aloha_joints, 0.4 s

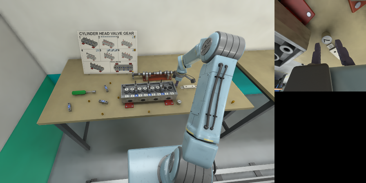R joints 25 45 13 95 -26 48 -79, 587 -156 50, 0 0 -100, 88 -48 0, 36. Torso joints 489. Base. Camera 17 178 672, 64 -5 -76, -8 -100 0
[0.433, 0.785, 0.223, 1.664, -0.462, 0.841, -1.385, 0.51, 0.489, 0.000, 0.000, 0.000]

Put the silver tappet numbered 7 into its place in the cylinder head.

[0.429, 0.819, 0.217, 1.662, -0.463, 0.805, -1.373, 0.51, 0.489, 0.000, 0.000, 0.000]
